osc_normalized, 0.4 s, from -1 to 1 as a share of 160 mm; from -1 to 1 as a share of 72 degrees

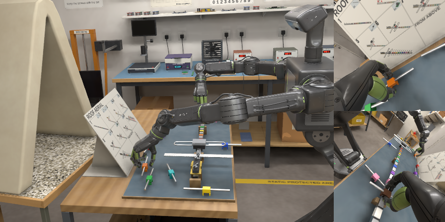R 475 -455 78, -4 0 -100, 0 100 0, 21, tips 16 28 124, 23 65 125, 7 65 124, -10 43 56, -22 42 51. L 688 174 40, 0 0 -100, -100 -8 0, 32, tips 15 -23 124, 24 -70 125, 6 -70 125, -10 -41 66, -21 -39 59. Base. Camera 378 1431 683, 15 -94 -31, -99 -14 -5

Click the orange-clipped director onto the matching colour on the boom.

[-0.001, 0.002, 0.146, 0.000, 0.000, 0.000, 0.46, 0.000, 0.000, 0.000, 0.000, 0.007, 0.000, 0.001, 0.008, 0.003, 0.001, -0.014, 0.027, -0.001, -0.004, 0.021, 0.002, -0.002, -0.005, 0.000, 0.002, 0.000, 0.33, 0.000, 0.000, 0.000, 0.000, 0.000, 0.000, 0.000, 0.000, 0.000, 0.000, 0.000, 0.000, 0.000, 0.000, 0.000, 0.000, 0.000, 0.000]
